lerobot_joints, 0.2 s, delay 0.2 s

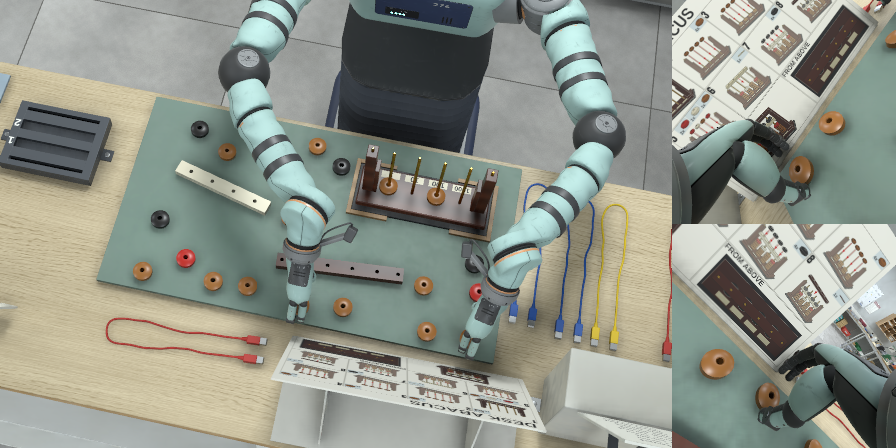R joints 110 40 -85 57 94 -71 70, 753 -118 898, 0 0 -100, 100 -4 0, 49, tips 13 8 104, 18 69 105, 3 70 105. L joints 100 49 -70 59 96 -69 42, 755 190 897, 0 0 -100, -98 21 0, 49, tips 13 -8 105, 18 -70 106, 3 -70 105. Torso joints 131. Base. Camera 1327 0 2583, -40 -5 -92, -18 98 3
{"right_j1.pos": 109.6, "right_j2.pos": 39.9, "right_j3.pos": -85.2, "right_j4.pos": 57.3, "right_j5.pos": 94.3, "right_j6.pos": -71.0, "right_j7.pos": 69.9, "right_grip.pos": 60, "right_thumb_x.pos": 12.5, "right_thumb_y.pos": 8.5, "right_thumb_z.pos": 104.4, "right_index_x.pos": 18.2, "right_index_y.pos": 69.5, "right_index_z.pos": 105.2, "right_middle_x.pos": 3.1, "right_middle_y.pos": 69.9, "right_middle_z.pos": 105.4, "left_j1.pos": 99.8, "left_j2.pos": 49.0, "left_j3.pos": -70.1, "left_j4.pos": 58.8, "left_j5.pos": 96.4, "left_j6.pos": -68.6, "left_j7.pos": 41.8, "left_grip.pos": 61, "left_thumb_x.pos": 12.9, "left_thumb_y.pos": -8.4, "left_thumb_z.pos": 104.7, "left_index_x.pos": 17.7, "left_index_y.pos": -69.8, "left_index_z.pos": 105.6, "left_middle_x.pos": 3.1, "left_middle_y.pos": -70.0, "left_middle_z.pos": 105.0, "t1.pos": 130.6, "forward.pos": 0.0, "left.pos": 0.0, "turn_left.pos": 0.0}

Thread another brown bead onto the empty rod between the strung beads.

{"right_j1.pos": 110.2, "right_j2.pos": 40.2, "right_j3.pos": -87.0, "right_j4.pos": 57.8, "right_j5.pos": 94.9, "right_j6.pos": -69.7, "right_j7.pos": 70.1, "right_grip.pos": 57, "right_thumb_x.pos": 12.6, "right_thumb_y.pos": 11.4, "right_thumb_z.pos": 104.4, "right_index_x.pos": 17.7, "right_index_y.pos": 67.1, "right_index_z.pos": 105.2, "right_middle_x.pos": 3.1, "right_middle_y.pos": 67.5, "right_middle_z.pos": 105.4, "left_j1.pos": 99.9, "left_j2.pos": 49.1, "left_j3.pos": -70.1, "left_j4.pos": 58.9, "left_j5.pos": 96.5, "left_j6.pos": -68.7, "left_j7.pos": 41.8, "left_grip.pos": 61, "left_thumb_x.pos": 13.1, "left_thumb_y.pos": -7.5, "left_thumb_z.pos": 104.7, "left_index_x.pos": 17.7, "left_index_y.pos": -70.0, "left_index_z.pos": 105.6, "left_middle_x.pos": 3.2, "left_middle_y.pos": -69.9, "left_middle_z.pos": 105.7, "t1.pos": 130.1, "forward.pos": 0.0, "left.pos": 0.0, "turn_left.pos": 0.0}
